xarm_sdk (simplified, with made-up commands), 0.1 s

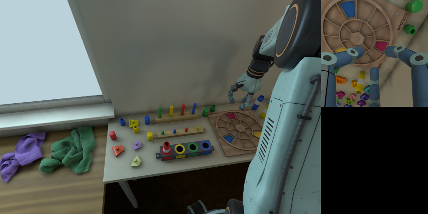R 308 -370 156, -1 1 -100, 87 -50 -2, 40, tips 0 -28 146, 24 14 146, -24 14 147. Base. Camera 45 173 661, 59 -32 -74, -47 -88 0
arm.set_servo_cartesian([308.3, -370.0, 156.0, -179.1, -0.2, 60.3])
arm.set_gripper_position(241)
arm.move_thumb(0.0, -28.1, 146.3)
arm.move_index(24.5, 13.8, 146.4)
arm.move_middle(-24.4, 14.0, 146.9)
base.move(0.0, 0.0, 0.0)

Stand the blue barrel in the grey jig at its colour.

arm.set_servo_cartesian([308.5, -423.9, 153.0, -179.5, 0.2, 58.6])
arm.set_gripper_position(244)
arm.move_thumb(0.0, -29.0, 146.3)
arm.move_index(25.0, 14.1, 146.4)
arm.move_middle(-24.6, 14.0, 146.9)
base.move(-0.1, 0.1, 0.0)
